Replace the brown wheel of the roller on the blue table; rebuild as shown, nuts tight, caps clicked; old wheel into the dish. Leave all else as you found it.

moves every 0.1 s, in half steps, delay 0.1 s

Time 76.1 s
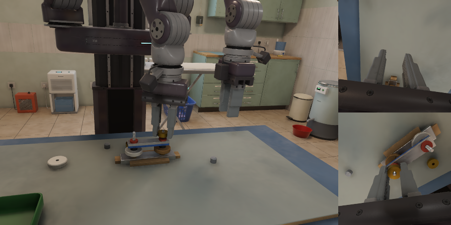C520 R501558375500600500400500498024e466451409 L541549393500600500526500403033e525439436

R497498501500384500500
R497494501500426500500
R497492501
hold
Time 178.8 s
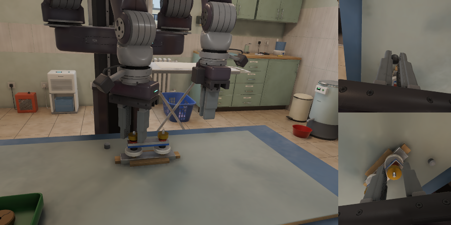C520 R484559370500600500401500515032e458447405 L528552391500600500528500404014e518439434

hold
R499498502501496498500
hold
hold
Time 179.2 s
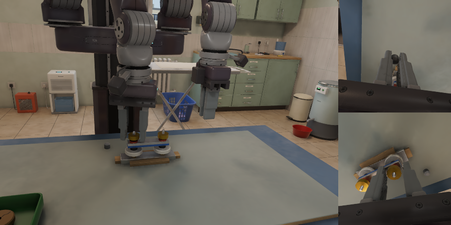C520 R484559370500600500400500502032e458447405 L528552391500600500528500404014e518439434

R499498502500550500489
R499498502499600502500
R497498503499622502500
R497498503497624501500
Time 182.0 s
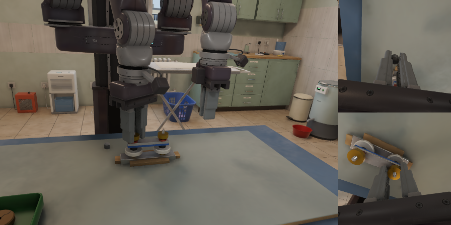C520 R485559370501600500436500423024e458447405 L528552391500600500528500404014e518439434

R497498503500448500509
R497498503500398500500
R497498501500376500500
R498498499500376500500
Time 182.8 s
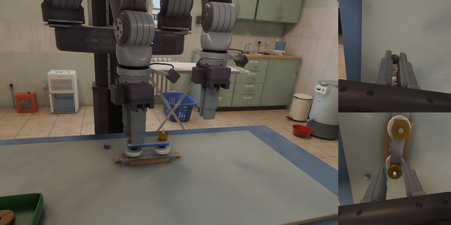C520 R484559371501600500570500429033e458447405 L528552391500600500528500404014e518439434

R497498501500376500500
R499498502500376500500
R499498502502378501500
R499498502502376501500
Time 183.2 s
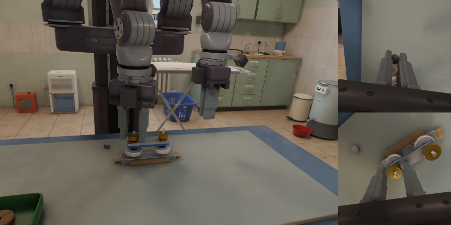C520 R484559371500600500599500510033e458447405 L528552391500600500528500404014e518439434

R497498501501376498500
R497498501501376498500
R497498503500376500500
R498498504500376500500
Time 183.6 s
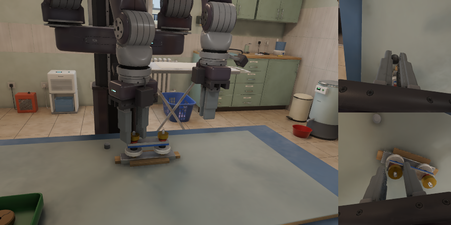C520 R484559370500600500554500584033e458447405 L528552391500600500528500404014e518439434

R499498502500376500500
R499498502500376500500
R497500501500378500500
R497500501501376498500
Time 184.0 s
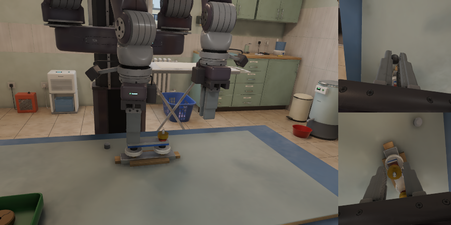C520 R484559371500600500468500595033e458447405 L528552391500600500528500404014e518439434

R497498501501376498500
R499498502500376500500
R499498502500376500500
R499498502500384500500
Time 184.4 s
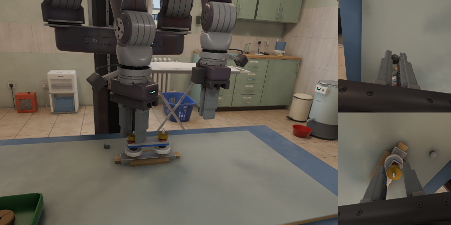C520 R484559371500600500406500534033e458447405 L528552391500600500528500404014e518439434

R497498501500428500500
R497498501500472500500
hold
hold
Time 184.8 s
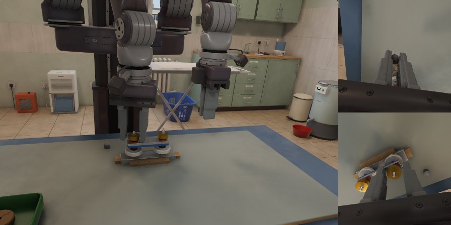C520 R484559371499600500400499502033e458447405 L528552391500600500528500404014e518439434

R499498502500546500467
R499498502500592500500
R499498502498612499500
R497498501498614499500
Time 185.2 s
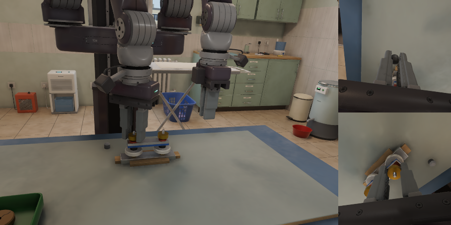C520 R484559371500600500414500551025e458447405 L528552391500600500528500404014e518439434

R497498501500614500500
R497498501499614502500
R497498501499614502500
R497498501499614502500
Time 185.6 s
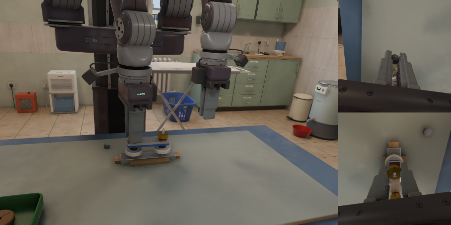C520 R484559371500600500479500598025e458447405 L528552391500600500528500404014e518439434

R497498501498614499500
R499498502497614501500
R497498501499614502500
R497498501499614502500
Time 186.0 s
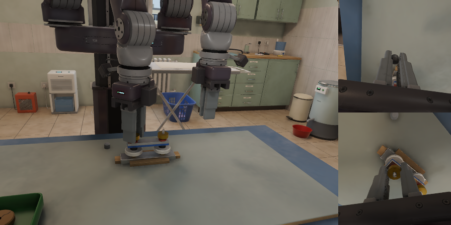C520 R484559371500600501558500582025e458447405 L528551391500600500528500404014e518439434

R497498501497614501500
R497498501497612501500
R497498501499614502500
R497498501499610502500
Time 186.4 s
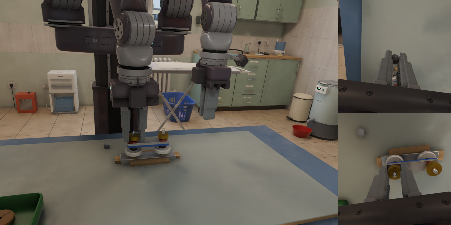C520 R485559371500600501599499512025e458447405 L528552391500600500528500404014e518439434

R497498501499588502500
R497498501499566502500
R497498501499554502500
R497498501499552502500
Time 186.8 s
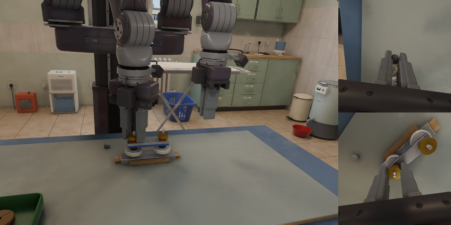C520 R485559371501600501591500459025e458447405 L528552391500600500528500404014e518439434

R497498501499550502500
R497498501499552502500
R497498501499552502500
R497498501499552502500
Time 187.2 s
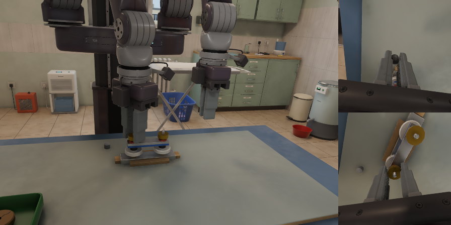C520 R485559371501600500570500429025e458447405 L528552391500600500528500404014e518439434

R497498501499552502500
R497498501500550500500
R497498503500540500500
R497498503500528500500
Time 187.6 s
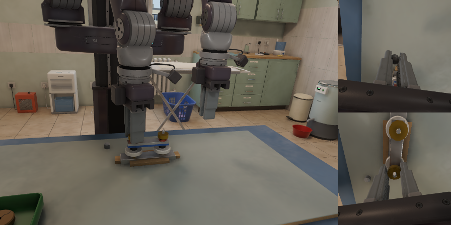C520 R485559371500600500544500410025e458447405 L528552391500600500528500404014e518439434

R497498501500522500500
R497498501500520500500
R499498502500518500500
R499498502499518502500
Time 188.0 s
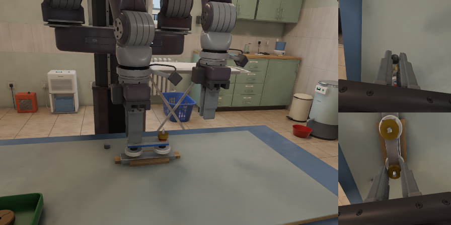C520 R484559371501600500531500405025e458447405 L528551391500600500528500404014e518439434

R499498502499518502500
R499498502500518500500
R499498502500518500500
R497498501500518500500
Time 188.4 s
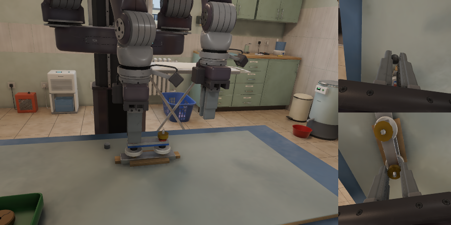C520 R484559371500600500518500402024e458447405 L528552391500600500528500404014e518439434

R497498501500518500500
R497498501500520500500
R499498502500530500500
R499498502500544500500
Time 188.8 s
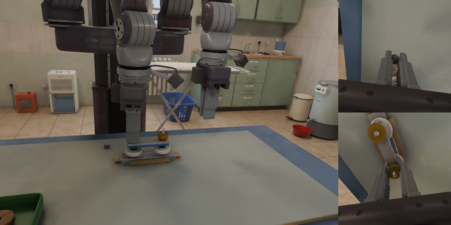C520 R484559371500600500503500400023e458447405 L528551391500600500528500404014e518439434

R499498502500554500500
R497498501500484500500
hold
hold
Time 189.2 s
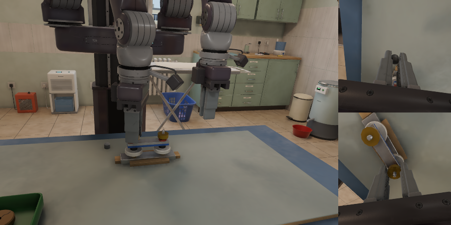C520 R484559371500600500501500400023e458447405 L528552391500600500528500404014e518439434

hold
hold
R499498502500526500500
R499498502500554500500
R499498502500570500500
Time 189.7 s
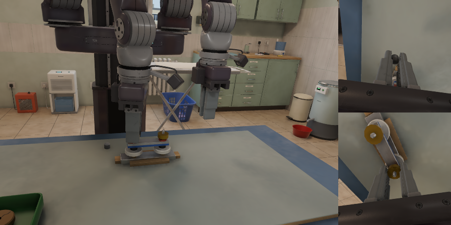C520 R484559371500600500491500400024e458447405 L528552391500600500528500404014e518439434

R497498501500568500500
R497498501500546500500
hold
hold
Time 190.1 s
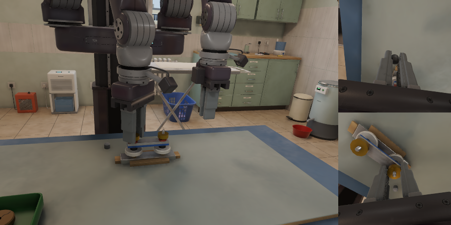C520 R484559371500600501454501411025e458447405 L528551391500600500528500404014e518439434

hold
R499498502498500499512
hold
hold
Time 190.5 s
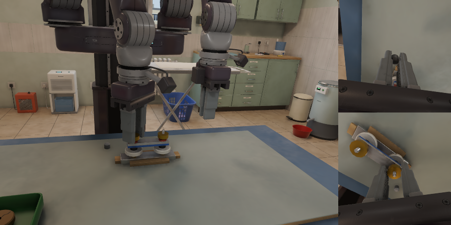C520 R484559371500600500454500411037e458447405 L528552391500600500528500404014e518439434

hold
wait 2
R497488503500490500500
R494470504500470500500
R485456511500440500500
